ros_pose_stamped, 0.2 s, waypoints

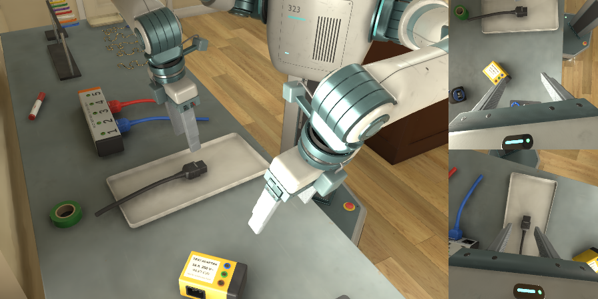R 588 -138 110, -14 7 -99, 51 86 -1, 62. L 747 141 161, -15 -30 -94, -90 44 0, 98. Camera 1195 265 648, -70 -35 -62, -45 89 -1
right_pose: {position: {x: 0.5878, y: -0.1381, z: 0.1100}, orientation: {x: -0.263, y: -0.962, z: -0.018, w: 0.076}}
right_gripper: {position: 0.0618}
left_pose: {position: {x: 0.7465, y: 0.1415, z: 0.1614}, orientation: {x: 0.523, y: -0.836, z: 0.089, w: 0.143}}
left_gripper: {position: 0.0980}

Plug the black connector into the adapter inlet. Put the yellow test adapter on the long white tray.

right_pose: {position: {x: 0.5979, y: -0.1316, z: 0.0720}, orientation: {x: -0.280, y: -0.957, z: -0.022, w: 0.076}}
left_pose: {position: {x: 0.7832, y: 0.1227, z: 0.1419}, orientation: {x: 0.641, y: -0.737, z: 0.141, w: 0.160}}
